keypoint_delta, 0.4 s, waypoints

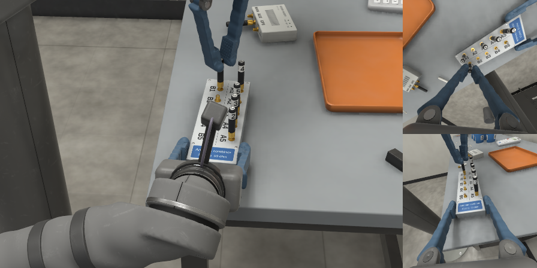R 10 580 671, 13 42 90, 99 0 -15, 69. L 23 521 824, 0 100 0, -77 0 -64, 8. Camera 604, -1 63 78, 100 1 0

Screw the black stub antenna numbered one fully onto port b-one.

R500500500509500499490500502 L500500500488500490512500510
